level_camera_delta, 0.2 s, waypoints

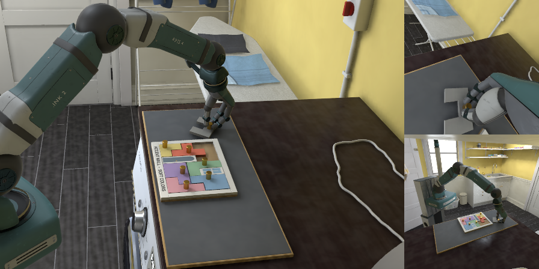R 62 730 1225, -35 93 -8, 82 34 46, 8, tips 15 35 124, 24 58 125, 7 58 125. Base. Camera 1809, 3 53 85, 100 -5 0

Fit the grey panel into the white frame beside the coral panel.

R499489499500500500492t501507498i499497499m500496498
